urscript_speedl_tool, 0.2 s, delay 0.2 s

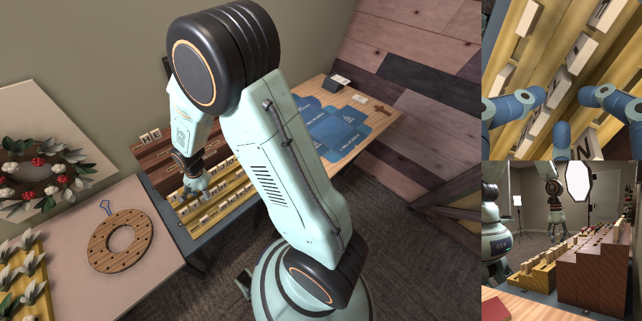R -153 663 335, -1 100 1, -63 -1 78, 34, tips 0 -25 147, 21 13 146, -21 12 147. Base. Camera 790, 0 80 59, 100 0 0

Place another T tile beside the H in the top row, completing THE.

speedl(in_tool([0.000, -0.001, 0.080, 0.00, 0.00, 0.00]), a=5)
rq_move(195)
set_thumb([0.000, 0.000, 0.000])
set_index([0.000, 0.000, 0.000])
set_middle([0.000, 0.000, 0.000])
set_base([0.000, 0.000, 0.00])
